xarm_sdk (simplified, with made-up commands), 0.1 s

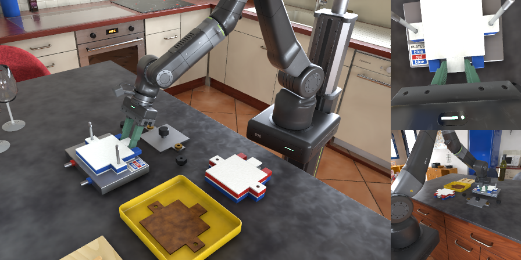R 638 -252 53, 42 -6 -90, -14 -99 0, 35. Base. Camera 1164 431 628, -66 -54 -53, -65 76 4
arm.set_servo_cartesian([638.4, -252.4, 52.9, -179.9, -25.3, -7.9])
arm.set_gripper_position(272)
base.move(0.0, 0.0, 0.0)

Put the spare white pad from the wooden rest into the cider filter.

arm.set_servo_cartesian([638.4, -252.3, 52.9, -179.9, -25.2, -7.9])
arm.set_gripper_position(350)
base.move(-0.1, -0.1, 0.0)
